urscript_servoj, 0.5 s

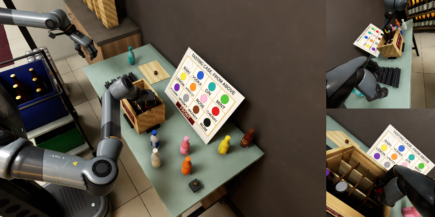R joints 54 54 -63 112 37 -74 74, 613 -114 139, 0 1 -100, 100 -3 0, 13, tips 16 31 123, 24 58 124, 6 63 124, -14 43 57. L joints 19 104 -19 123 114 -47 -20, 500 303 224, 0 0 -100, -67 75 0, 34, tips 17 -21 123, 26 -72 124, 6 -72 124, -13 -40 66. Torso joints 655. Base. Camera 314 -705 911, 35 53 -77, 83 -56 -1
servoj([0.9443, 0.9509, -1.1032, 1.9489, 0.6395, -1.2858, 1.2831]) # right
rq_move(220) # right
set_thumb([0.016, 0.031, 0.123]) # right
set_index([0.024, 0.058, 0.124]) # right
set_middle([0.006, 0.063, 0.124]) # right
set_ring([-0.014, 0.043, 0.057]) # right
servoj([0.3395, 1.8132, -0.3355, 2.1480, 1.9873, -0.8147, -0.3544]) # left
rq_move(164) # left
set_thumb([0.017, -0.021, 0.123]) # left
set_index([0.026, -0.072, 0.124]) # left
set_middle([0.006, -0.072, 0.124]) # left
set_ring([-0.013, -0.040, 0.066]) # left
set_torso([0.655])
set_base([0.000, 0.000, 0.0000])

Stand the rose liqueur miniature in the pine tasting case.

servoj([0.9779, 1.0584, -1.0423, 1.9835, 0.7609, -1.2803, 1.2124]) # right
rq_move(166) # right
set_thumb([0.016, 0.022, 0.123]) # right
set_index([0.026, 0.072, 0.124]) # right
set_middle([0.006, 0.073, 0.124]) # right
set_ring([-0.014, 0.040, 0.063]) # right
servoj([0.3428, 1.8100, -0.3360, 2.1485, 1.9826, -0.8182, -0.3498]) # left
rq_move(163) # left
set_thumb([0.017, -0.022, 0.123]) # left
set_base([0.000, 0.000, -0.0003])
